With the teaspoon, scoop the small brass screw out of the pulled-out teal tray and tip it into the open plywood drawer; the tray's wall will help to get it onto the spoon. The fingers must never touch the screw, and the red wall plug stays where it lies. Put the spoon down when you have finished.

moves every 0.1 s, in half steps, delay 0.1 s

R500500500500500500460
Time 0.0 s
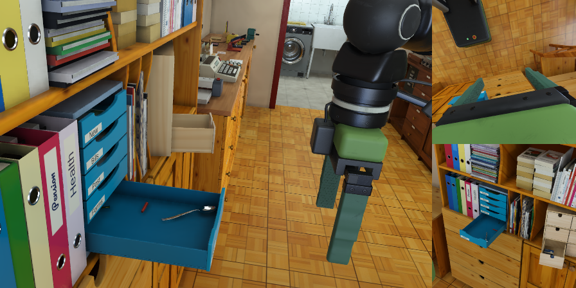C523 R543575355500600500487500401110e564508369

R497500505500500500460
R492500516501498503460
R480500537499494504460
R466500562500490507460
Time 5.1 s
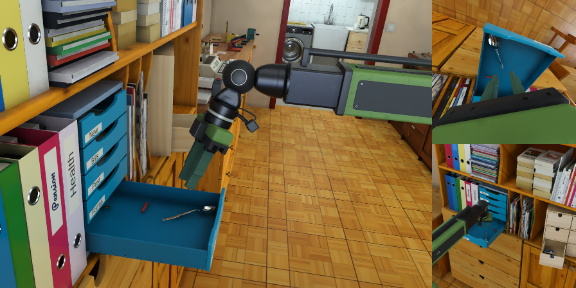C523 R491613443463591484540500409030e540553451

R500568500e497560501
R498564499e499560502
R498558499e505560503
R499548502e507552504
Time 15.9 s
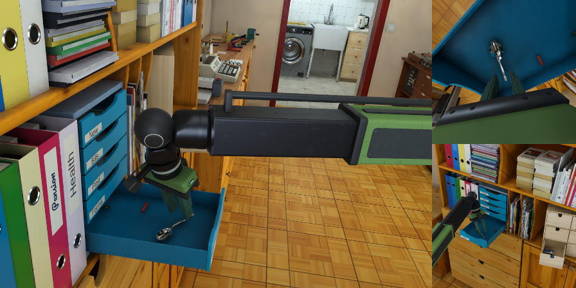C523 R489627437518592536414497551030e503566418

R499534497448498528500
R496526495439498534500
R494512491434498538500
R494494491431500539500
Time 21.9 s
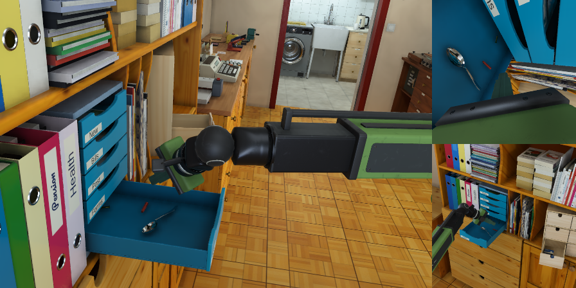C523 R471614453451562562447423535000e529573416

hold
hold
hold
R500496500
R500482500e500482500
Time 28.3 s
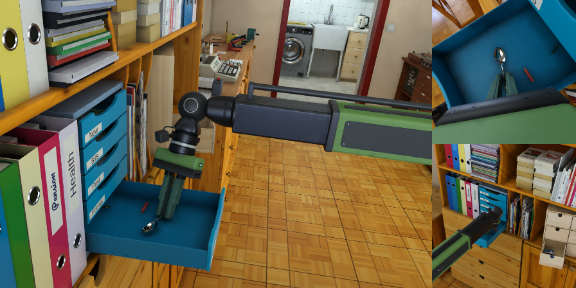C523 R479633442481591462410500544008e516573463

R500500500500500500497
hold
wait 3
R500500500504500508497
R500498500509500515500
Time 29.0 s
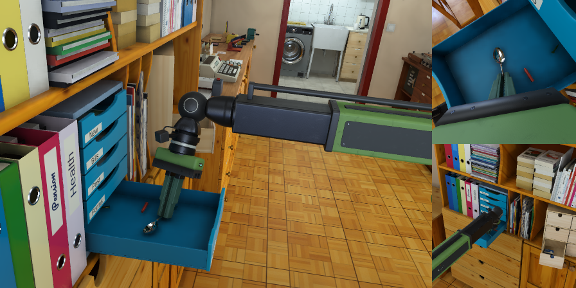C523 R479633442481591462410500544006e516573463

R500496500512500522500
R500494500511500524500
R500494500508500517500
R500496500505500511512
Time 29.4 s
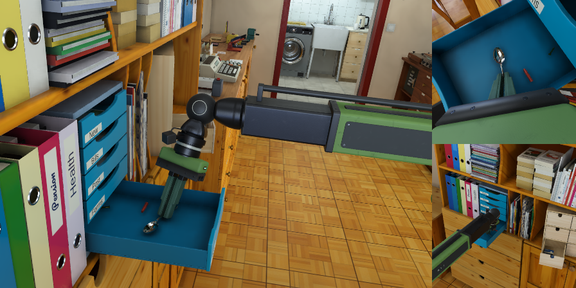C523 R479633442471590467411487543006e524573460

hold
hold
hold
hold
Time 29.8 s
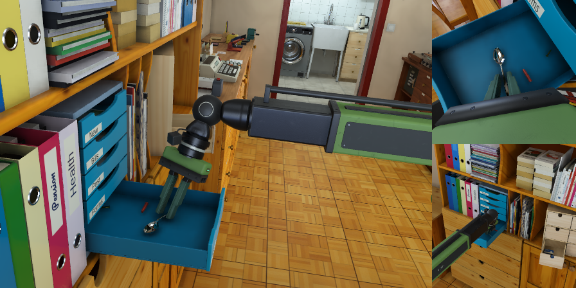C523 R479633442468589469411484543018e525573459

hold
R498504499496498492500
R498506499492496483500
R498506499489494476500
R498502499489494476500
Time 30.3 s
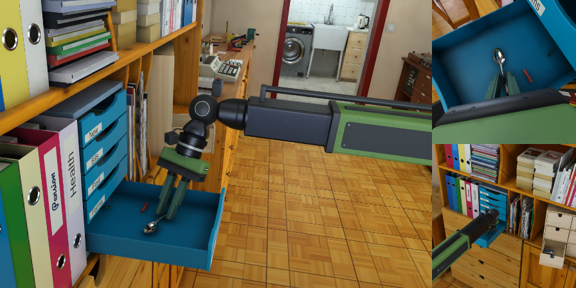C523 R479633442475590465410491542018e520573461

R498500499492494483500
R498500499495496489500
hold
hold
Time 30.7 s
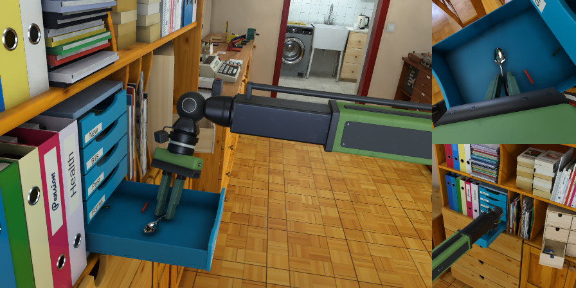C523 R479633441483591461408500540018e515573463

hold
hold
R500500500500500500497
hold
R500500500500500500497
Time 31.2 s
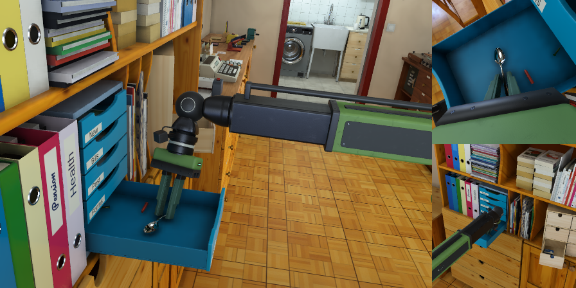C523 R479633441483591461408500540015e514573463

R500500500500500500497
R500500500500500500497
R500500500500500500497
hold
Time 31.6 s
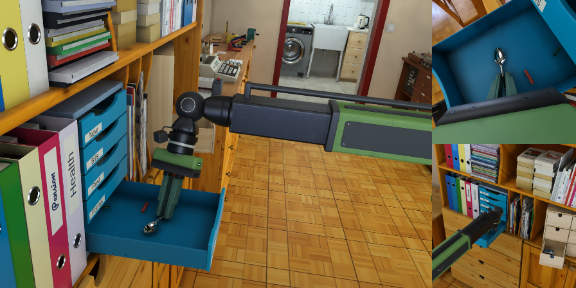C523 R479633441483591461408500540008e514573463

R500500500500500500497
hold
hold
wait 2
R496498499501504506500
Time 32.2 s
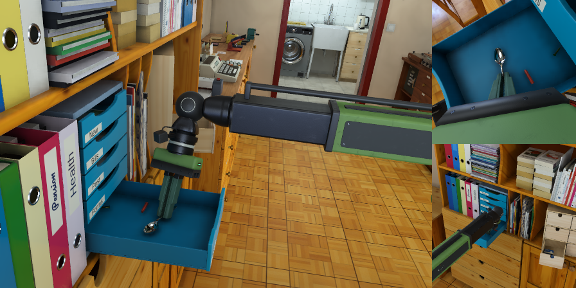C523 R479633441483591461408500540006e514573463

R489496498503510514500
R479492498510520528500
R471486505518528541500
R461482515536538548500
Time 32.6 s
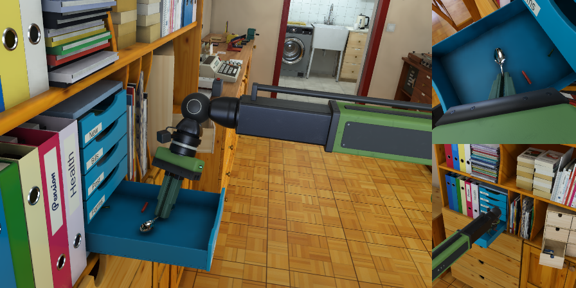C523 R476633441469589467413487547006e521573459

R458476527550542548500
R462470532566544539500
R471460533576544531500
R485446533582544521500
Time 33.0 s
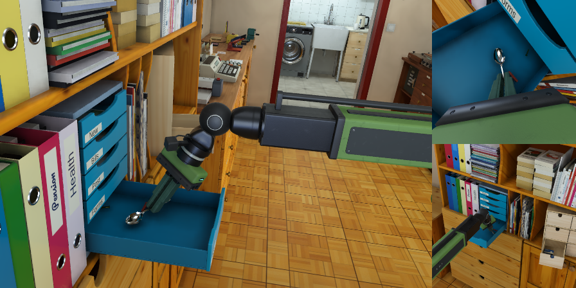C523 R470629446447584506432453556006e531573442

R494432534584542515500
R499424538580540505500
R499422538572536500500
R498436532557528494500
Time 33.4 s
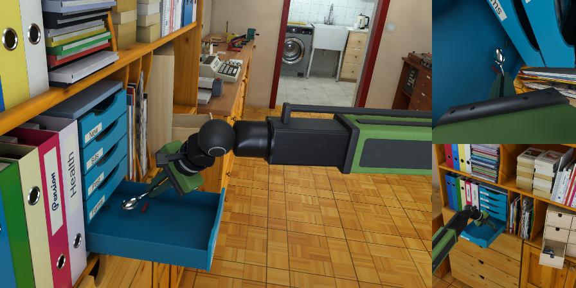C523 R470619452449569551445428543006e528573421

R496452524540520493500
R496470517
hold
hold
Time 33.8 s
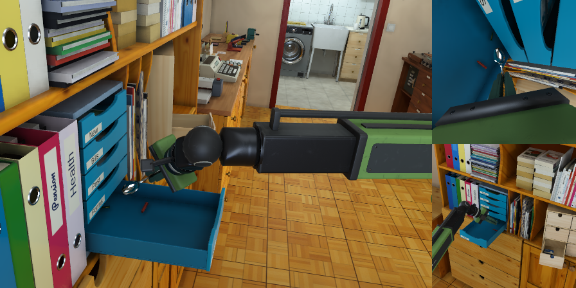C523 R469613455456561566446423535006e523573414

hold
hold
R500500500
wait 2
R500504500
R500518500e498518499
R500534500e498534499
